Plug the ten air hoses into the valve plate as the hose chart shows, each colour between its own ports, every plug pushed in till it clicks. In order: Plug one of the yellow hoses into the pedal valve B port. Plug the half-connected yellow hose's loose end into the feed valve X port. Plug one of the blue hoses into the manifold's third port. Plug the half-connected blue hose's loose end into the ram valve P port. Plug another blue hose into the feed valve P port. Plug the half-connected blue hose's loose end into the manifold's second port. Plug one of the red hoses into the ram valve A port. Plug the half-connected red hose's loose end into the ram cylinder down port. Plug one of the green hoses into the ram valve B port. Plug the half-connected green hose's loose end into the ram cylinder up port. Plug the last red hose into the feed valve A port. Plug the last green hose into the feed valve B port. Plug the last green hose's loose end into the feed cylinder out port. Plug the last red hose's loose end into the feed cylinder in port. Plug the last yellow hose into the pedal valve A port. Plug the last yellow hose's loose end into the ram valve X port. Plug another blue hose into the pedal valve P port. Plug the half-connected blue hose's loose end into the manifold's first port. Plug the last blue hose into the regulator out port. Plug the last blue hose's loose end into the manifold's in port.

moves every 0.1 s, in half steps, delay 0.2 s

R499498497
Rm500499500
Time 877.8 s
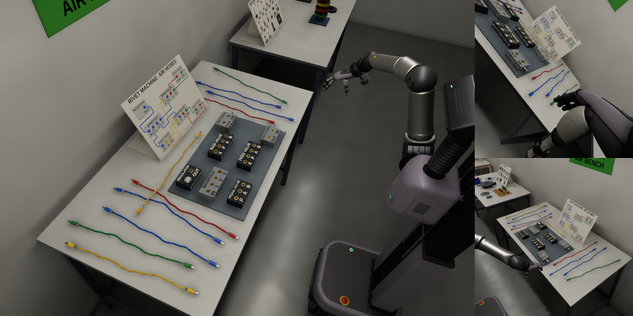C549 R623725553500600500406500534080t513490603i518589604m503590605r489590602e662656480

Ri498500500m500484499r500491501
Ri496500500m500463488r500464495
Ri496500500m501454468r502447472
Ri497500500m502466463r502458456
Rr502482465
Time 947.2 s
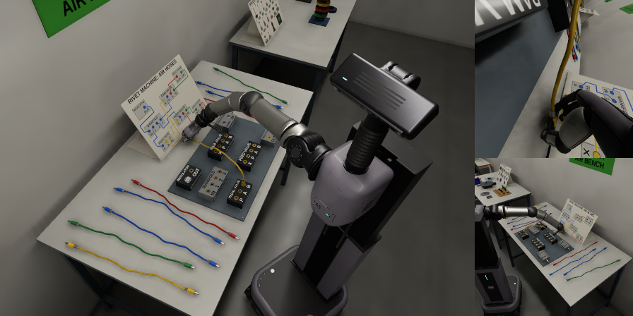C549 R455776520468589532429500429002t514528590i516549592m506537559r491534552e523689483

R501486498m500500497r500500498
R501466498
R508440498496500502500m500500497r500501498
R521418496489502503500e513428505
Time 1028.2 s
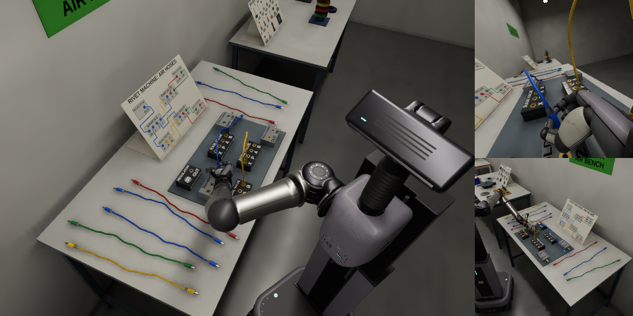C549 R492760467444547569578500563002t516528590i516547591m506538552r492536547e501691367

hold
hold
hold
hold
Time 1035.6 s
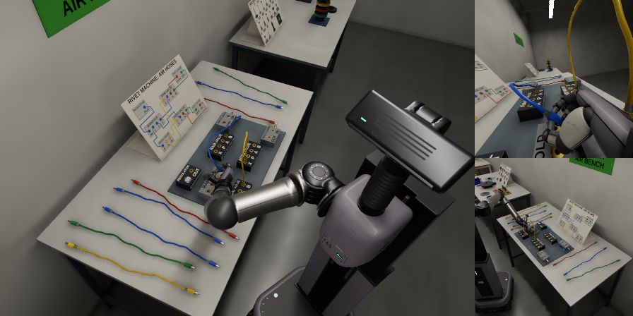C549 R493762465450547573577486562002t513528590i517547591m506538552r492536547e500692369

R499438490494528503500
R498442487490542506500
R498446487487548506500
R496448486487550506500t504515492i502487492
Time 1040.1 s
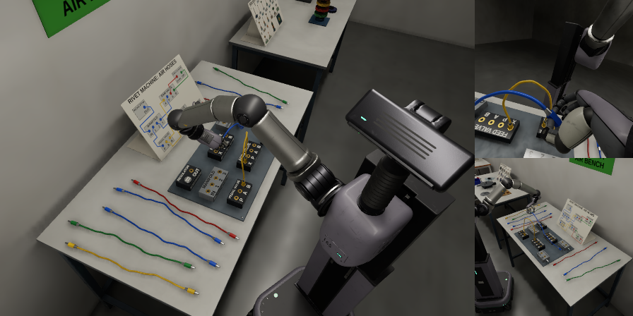C549 R496717458534583544580500439002t516528589i516547591m506538552r492536547e517645421

hold
hold
hold
hold
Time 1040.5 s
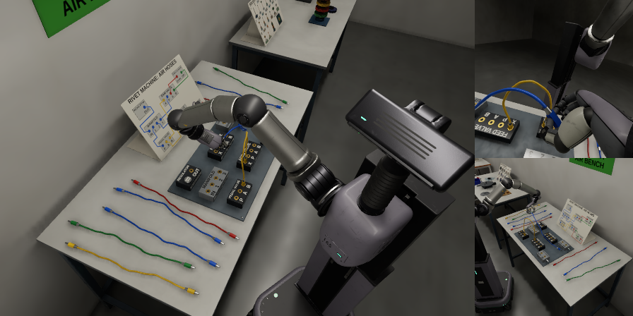C549 R496717458534583544580500439002t517528589i516547591m506537552r492536547e517645421

hold
hold
hold
hold
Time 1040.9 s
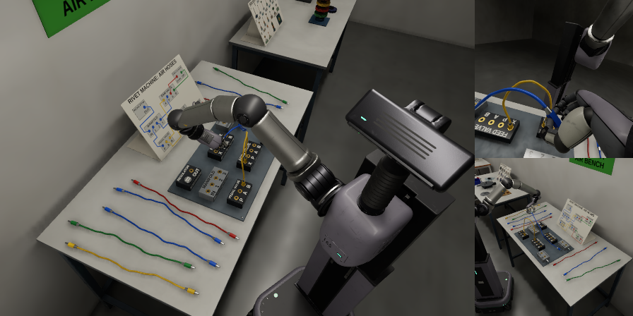C549 R496717458534583544580500439002t517528589i516547591m506537552r492536547e517645421

hold
hold
hold
R512488503496492500500
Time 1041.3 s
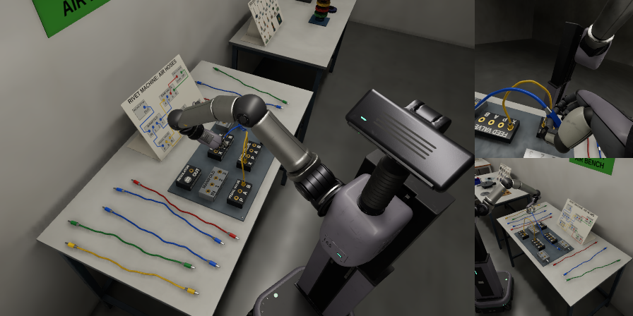C549 R496717458534583544580500439002t517528589i516547591m506537552r492536547e517645421

R521474508488484500500
R531458514481474501500
R537448519475468499500e540460495
R541444521472464500500e540456484
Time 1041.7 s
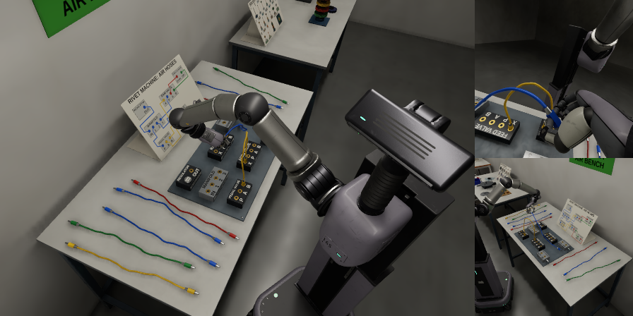C549 R499714459531585542584497445002t517528589i516547591m506537552r492536547e520642422

R541442521470462499500e537456475
R541442521472462500500e537458473
R541444521473462498500e537462473
R542446522473462498500t500512495i502490494e536464474
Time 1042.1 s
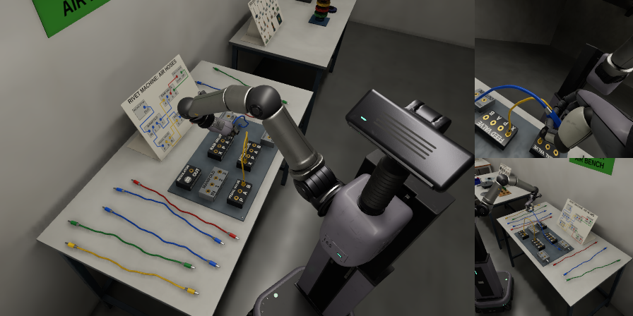C549 R506704463522592532594489468002t517528589i516547591m506537552r492536547e527634418

R547448523471462497500e536468474
R553452524474462494500e529472470
R561460526477462489500e519478463
R567466528479464485500e511482458
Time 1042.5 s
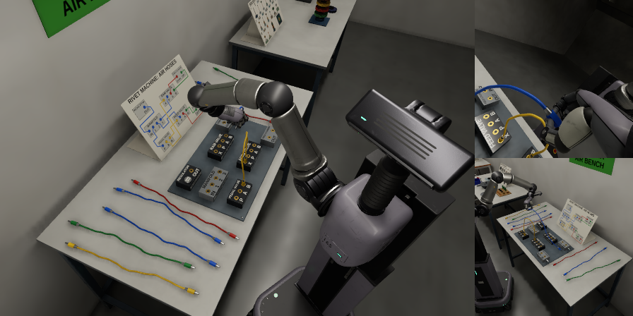C549 R512697467517596522598485489002t515528590i517547591m506537552r492536547e533628414

R569470529481464484500e505486456
R569470529481464484500e504488458
R569472529481464484500e501490459
R572470528481464484500t502513494i501488492e500492461
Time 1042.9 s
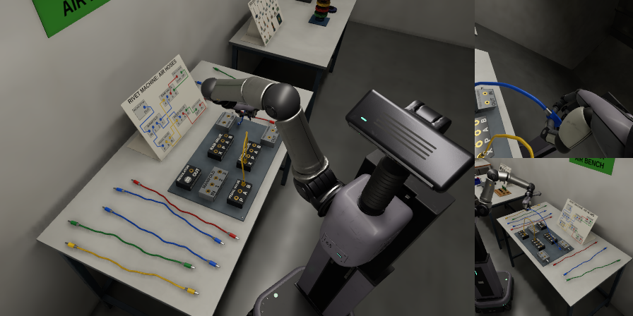C549 R523692471521597515597477512002t515528590i517547591m506537552r492536547e535626407

R570472527480466486500t502512495i501489494e506492469
R568472526480466486500e511492477
R564476526483468485500e511492481
R554478522486472487500t502513493i502488492e504496481
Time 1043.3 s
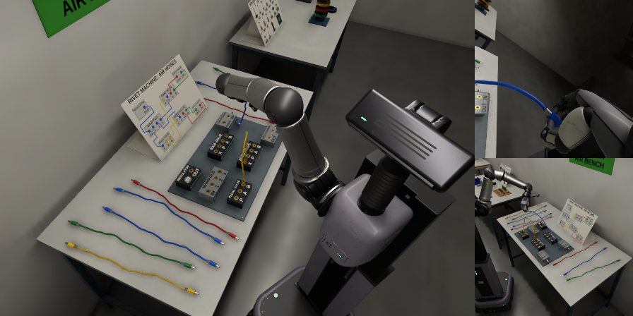C549 R535687476527596509590472534002t515528590i515547591m506537552r492536547e536624401

R544482516490478490500t502512494i502489493e496500484
R527488509492486493500i502489493e495502488
Re497502494
hold
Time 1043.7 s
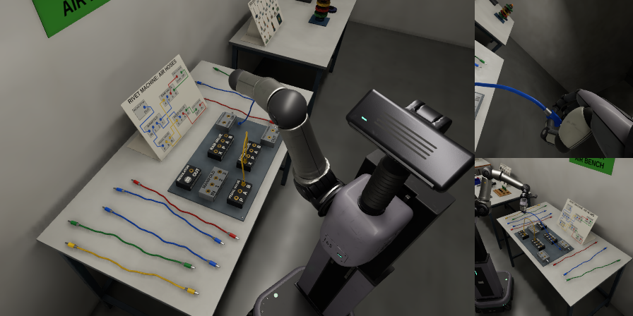C549 R543684480532595506582470548002t515528590i517547591m506537552r492536547e536623398

hold
hold
hold
hold
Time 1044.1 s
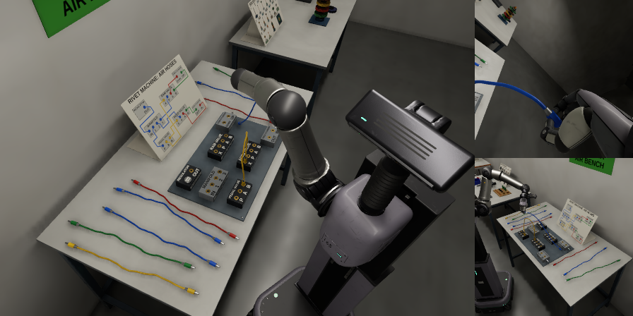C549 R544684480532594505581469549002t515528590i516547591m506537552r492536547e536624398

hold
hold
hold
hold
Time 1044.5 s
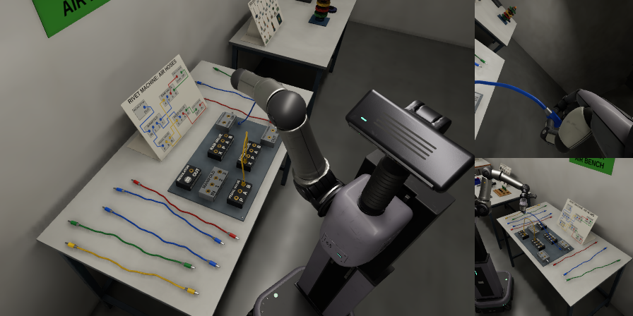C549 R544684480532594505581469549002t515528590i516547591m506537552r492536547e536624398

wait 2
R508482507
R513468517
R519452527
R521448531e504498514
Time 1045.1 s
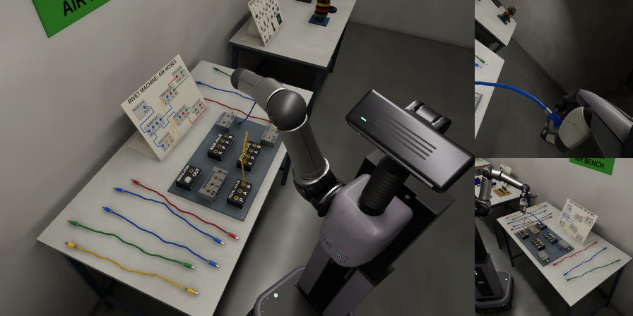C549 R544682481532594505581469549002t515528590i516547591m506537552r492536547e537623399

R520448530e491504508
R516456523e490506506
R510470515e494504506
hold
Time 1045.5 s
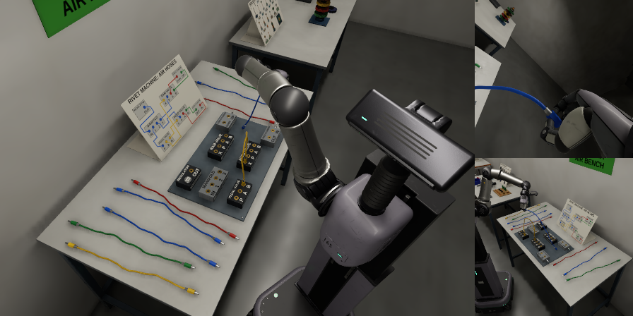C549 R547674486532595505582470549002t515528590i516547591m506537552r492536547e537623401

hold
hold
hold
hold
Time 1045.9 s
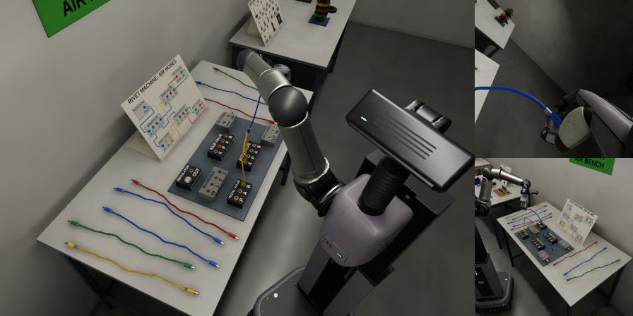C549 R548672487532594505581469549002t515528590i516547591m506537552r492536547e537623401

hold
R500498496
hold
hold
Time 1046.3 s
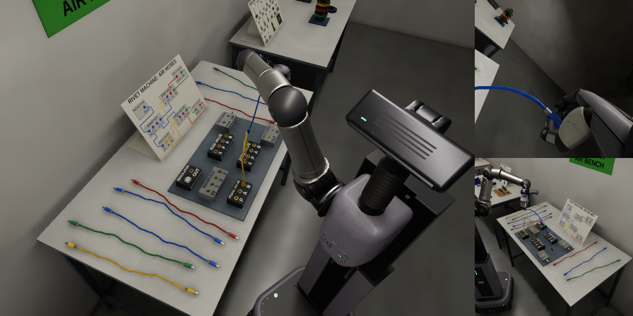C549 R548672487532594505581469549002t515528590i516547591m506537552r492536547e537623401

hold
hold
hold
hold
hold
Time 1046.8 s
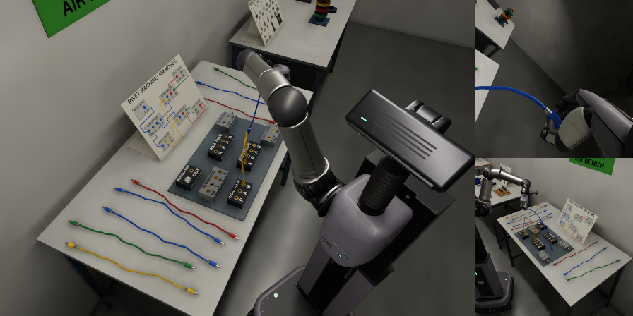C549 R548672487532594505581469549002t515528590i516547591m506537552r492536547e537623401

hold
hold
hold
hold
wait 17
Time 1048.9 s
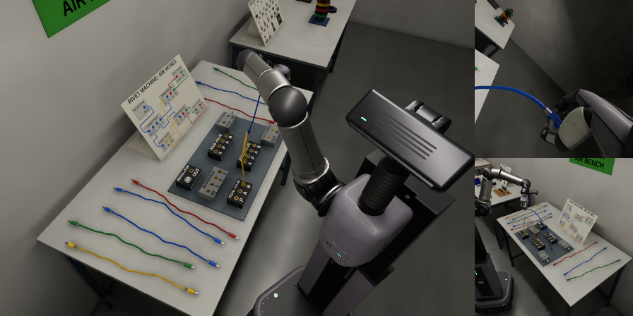C549 R548672487532594505581469549002t515528590i516547591m506537552r492536547e537623401

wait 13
R498500496
R484506495501506505500
R468514495506514510500
R448522493509524517500
R434530494510530522500
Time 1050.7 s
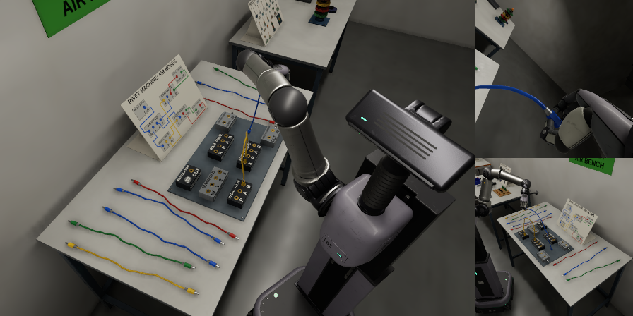C549 R547673487531595505583470548002t515528590i516547591m506537552r492536547e536624402

R426534492509534524500
R423536490511536525500e463526527
R424538484510536522500e458528520
R425542475511536520500e461528515
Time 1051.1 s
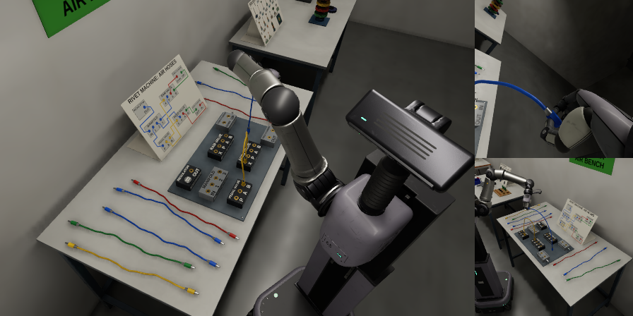C549 R536678486521598506592478532002t515528590i516547591m506537552r492536547e531627406

R427544467513536517500e476520514
R428546461514536515500e489514519
R430548457513536514500e499508525
R430548457513536514500t501513493i502488492e502508532
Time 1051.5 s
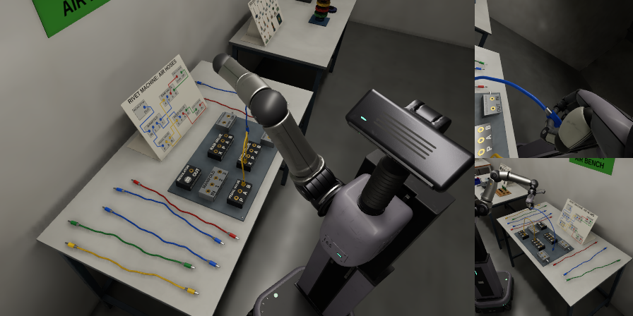C549 R523686483511599510599488510002t515528590i516547591m506537552r492536547e526631408

R430550457513536514500t501512494i502489493e504508537
R430548457514536513500t501515493i502487492e503512539
R432550454512536512500t502512495i501489494e500514539
R433554452511534513500t503513494i501488493e498518538
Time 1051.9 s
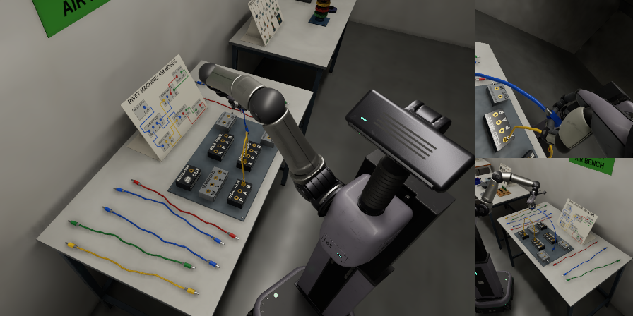C549 R509695475506598516599496486002t514528589i517547591m506537552r492536547e527632413

R439562441506526510500t503516491i503485490e494518534
R444572433500518507500t503512494i503489493e490522529
R450578427495512504500t503514492i503487491e485524526
R452582423493508505500t503517491i503484489e483528525
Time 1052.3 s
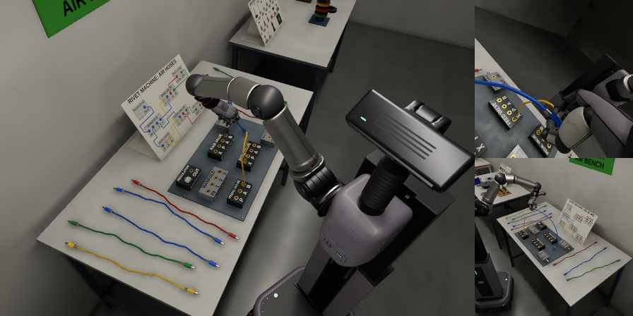C549 R499704468504598520596502471002t514528590i515547591m506537552r492536547e526635419

R455582423493508505500t503520488i504482487e480530523
R455584423493508505500t504522487i505481485e475536523
R456584421493508505500t505524484i505479482e472540521
R455584423493508505500t505524483i505478481e467546520
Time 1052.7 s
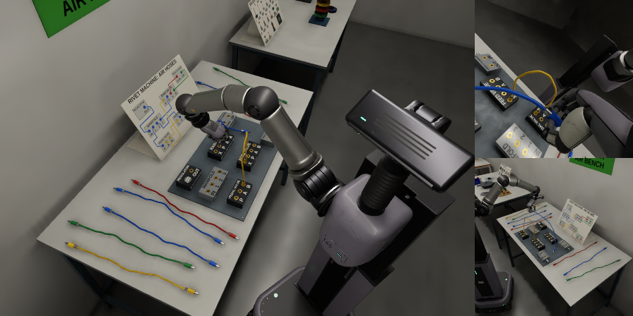C549 R491717456503599516594503466001t514528589i516547591m506537552r492536547e522640422

R455586425493506505500e467552518
R460590430493506505500e466558519
R466598439492506507500e474568536
R471602446489506507500e481580552
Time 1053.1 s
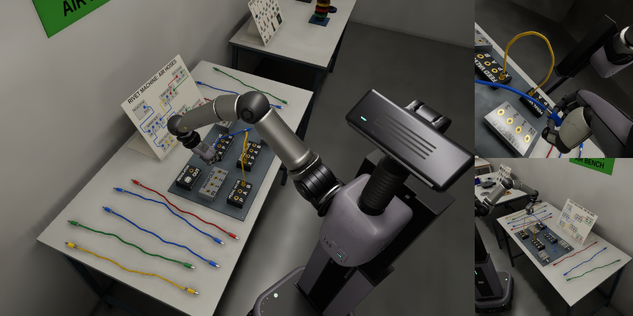C549 R483732443501599513592504462001t514529589i516547591m506537552r492536547e517648425

R474606453489504507500e487592557
R477606456489504507500e487598550
R481598461492504507500e491598543
R484588468493504508500e498592538
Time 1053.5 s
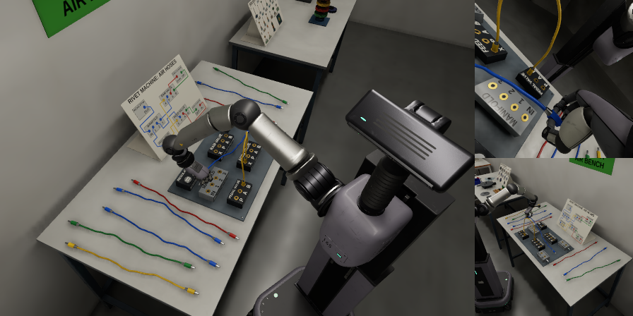C549 R478749434499600507591504459000t514529589i516547591m506537552r492536547e514662433

R490572481e501582531
R496554491e502560520
R499532497t505522486i505479483
Rt504518489i504482486m500501499r500501499
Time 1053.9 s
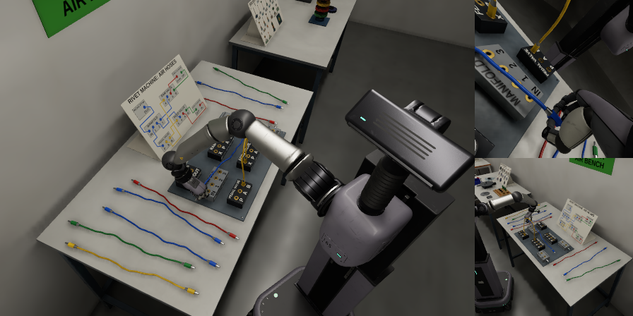C549 R475764429496600503590505458000t514529589i516547591m506537552r492536547e513676438

Rt503514492i503485490
Rt502510495i502489493
R503498499
hold
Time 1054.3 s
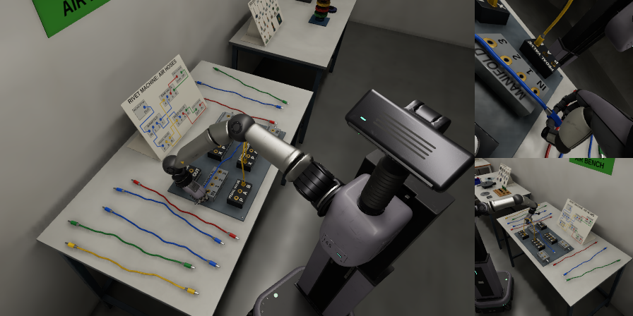C549 R475767429495600503590506457002t515528589i516547591m506538552r492537546e513678439

hold
hold
Rt501506498i500494497
Rt500501500i500499500
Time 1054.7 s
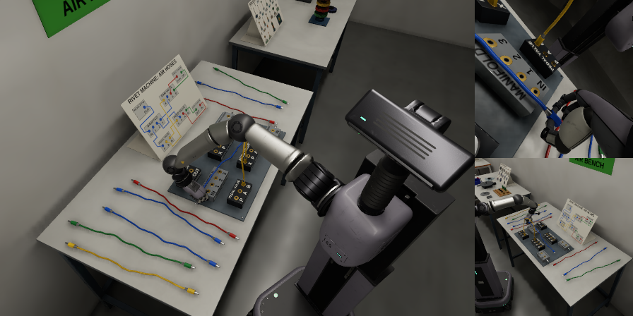C549 R475767429495600503590506457002t515528590i517547591m506538552r492537546e513678439

Rt500499500i500501500
Rt500497500i500502500
Rt500496500i500503499
Rt499492501i499509500m500499503r500499502
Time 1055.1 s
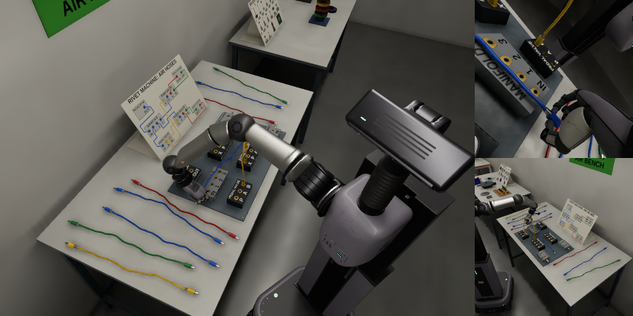C549 R475767429495600503590506457006t514526590i517549592m506538552r492537546e513678439

Ri498509500m500499505r500499504
Rt500498500r500499504
Rm500500505r500499504
Ri499501500m500500505r500499504
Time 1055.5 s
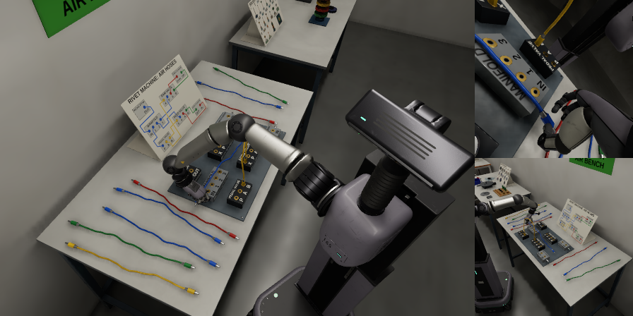C549 R475767429495600503590506457016t514518591i515558592m506537555r492536549e513678439

Rm500500504r500499504
Rm500499503r500499504
hold
hold
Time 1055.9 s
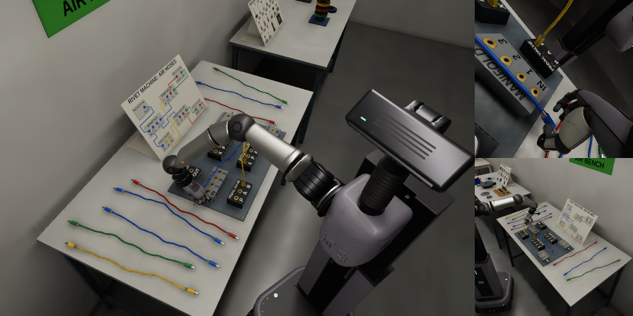C549 R475767429495600503590506457016t514520590i514559591m506537561r492534554e513678439

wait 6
R503498499
hold
hold
hold
R501476498498500499500
R501454498493502500500
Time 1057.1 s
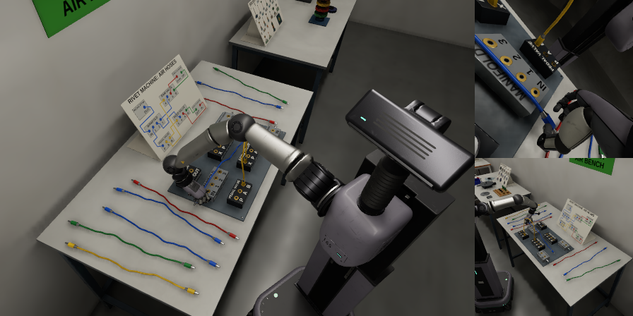C549 R475767429495600503590506457015t514520590i514559591m506536562r492534556e513678439

R498432496478506499500
R495426493463510497500
R482430487449516496500
R473442479442518496500
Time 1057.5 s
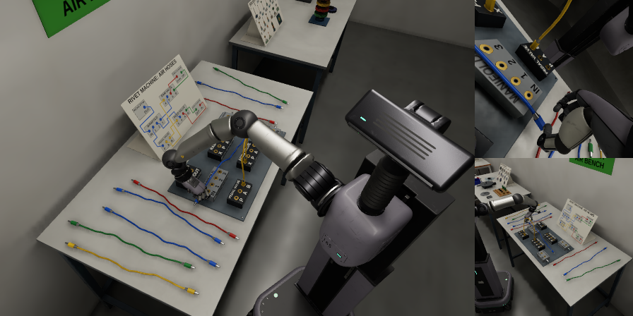C549 R474758428495600493589501455015t514520590i514559591m506536562r492534556e516675441

R469454477441518498500
R473466482442518501500
R483472490441518505500
R496478502442518512500e527564525
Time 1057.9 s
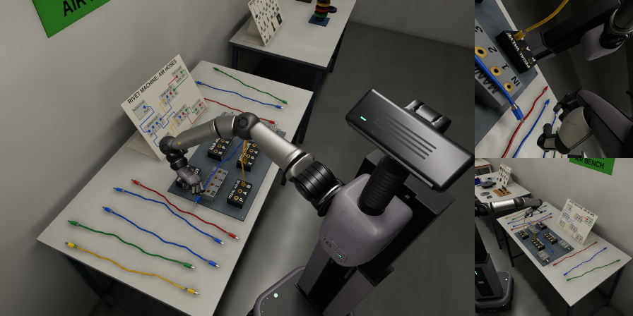C549 R469750424495592462584483449015t514520590i514559591m506536562r492534556e518684444

R512486507449512519500e552586542
R523494516470506520500e564584544
R529496522493500519500
R529496522508498518500
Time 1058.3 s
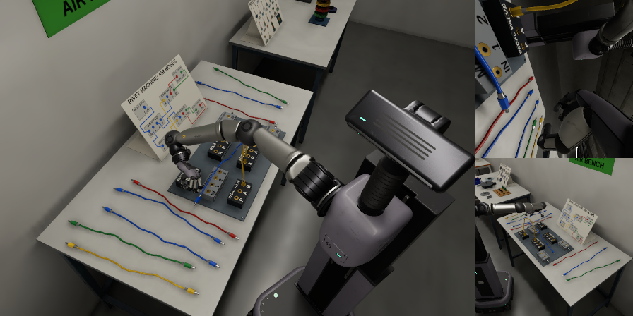C549 R469747424484576437582475449015t514520590i514559591m506536562r492534556e524695449

R526496520514496520500
R520504514523492520500
R512514507528488519500
R504528500526490515500
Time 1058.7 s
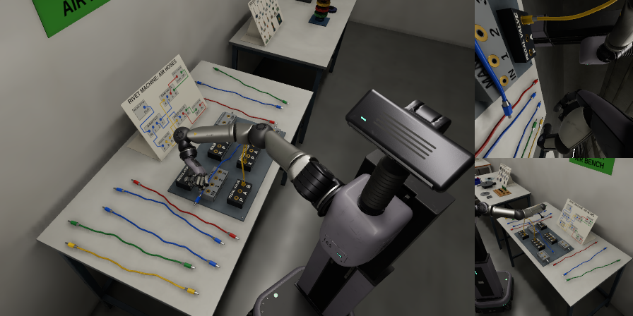C549 R473747428477578442585488449015t514520590i514559591m506536562r492534556e534702454

R501536498517494510500
R501530498
hold
hold
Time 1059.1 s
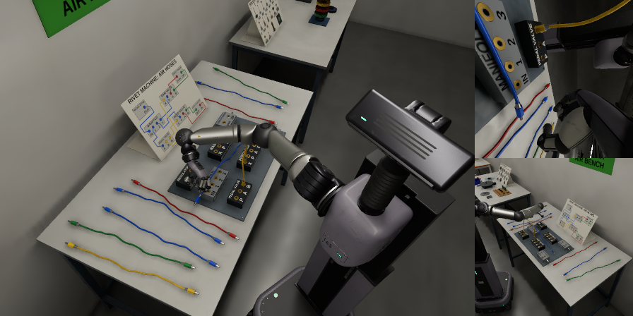C549 R474752429474583450588499452015t514520590i514559591m506536562r492534556e535702455

hold
hold
R501520494500498500500
R501542491500496500500
R500558488500494500500
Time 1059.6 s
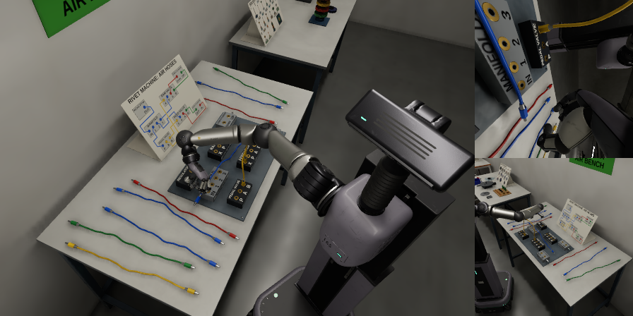C549 R474755428474583450588500453015t514520590i514559591m506536562r492534556e535702455

R499560490
R501554494
R502546497
R501536498
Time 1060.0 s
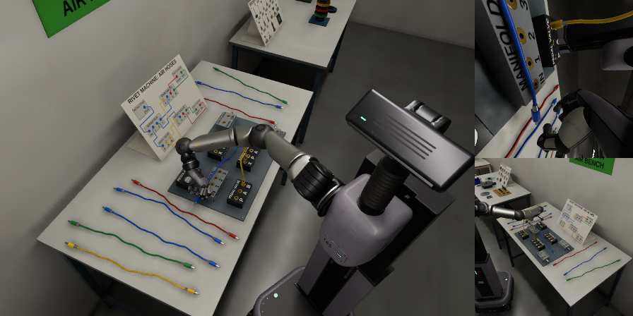C549 R474763427475583450589499455015t514520590i514559591m506536562r492534556e532702453

R501528498
R501516498
hold
hold
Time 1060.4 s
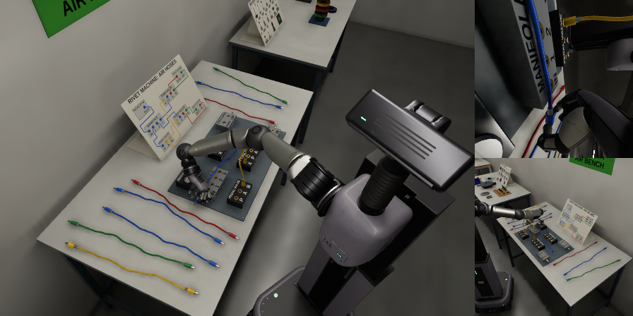C549 R474769427475583450589499455015t514520590i514559591m506536562r492534556e530702452

hold
R502496501t500504500i500496500
R502494504t500505500i500495500
R502492504
Ri500495500
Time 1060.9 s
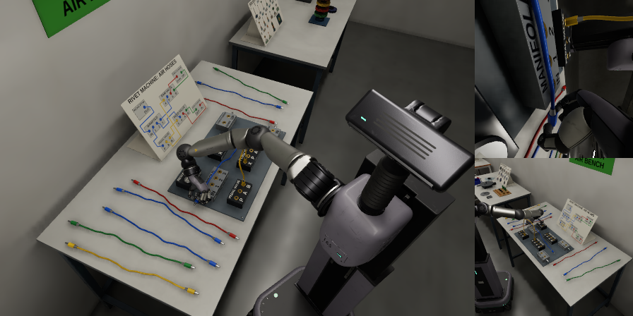C549 R474769427475583450589500455011t514522590i514556592m506536562r492534556e530702452

Ri500495500
Rt500502500i500495500
Rt500503500i500495500
Rt500503500i500495500
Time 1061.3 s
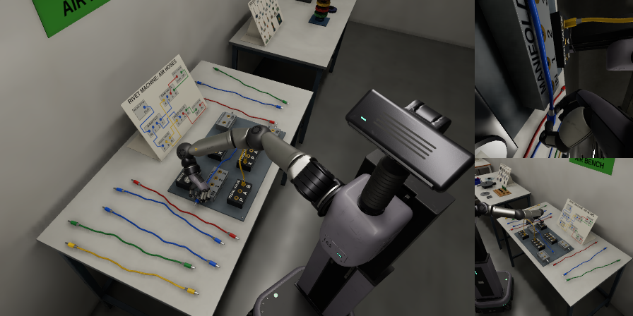C549 R474768428475583450589500455005t514525591i515550592m506536562r492534556e530702452

Rt501504498i501495497r500500499
Rt502515491i503486489m500500498r500500498
Rt503524484i505479482m500500497r500500497
Rt503526481i505478480
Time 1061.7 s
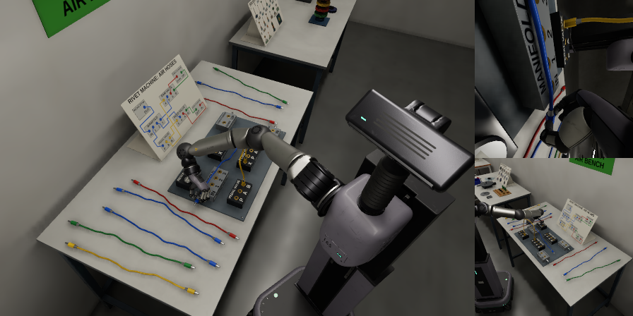C549 R474768428475583450589500455002t515527590i516548591m506536561r492534554e530702452

Rt503527481i505477481m500500497r500500498
Rt504527481r500500498
Ri506476480m500500497r500500498
Rt504526480i506476479r500500498
